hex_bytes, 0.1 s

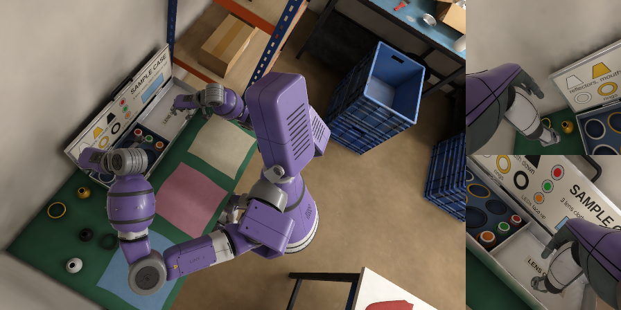R 38 1033 607, 0 100 0, -97 0 25, 22, tips 15 21 124, 15 73 125, 6 44 74, -10 40 66. L -209 887 305, -9 100 2, 96 10 -26, 43, tips 15 -6 126, 15 -85 126, 6 -43 74, -10 -40 66. Base. Camera 1175, 23 89 39, 97 -25 0

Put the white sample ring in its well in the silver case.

800800800800800800C538008008008008008008008008008008008007A684C8A37DB7FF82C81080084E7F38067B47F780080280D80080080F800800800
